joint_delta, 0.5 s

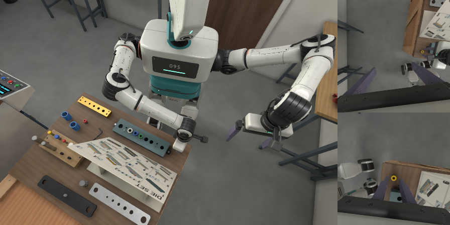R joints 105 -7 -111 81 -70 70 8, 406 96 61, 0 0 -100, 96 -28 0, 39. L joints -21 131 37 99 -51 92 -150, 407 330 298, 0 0 -100, 0 -100 0, 128. Torso joints 284. Base. Camera 678 58 910, -47 -6 -88, -19 98 4

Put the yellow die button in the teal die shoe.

R472493478497477473507500 B500500500
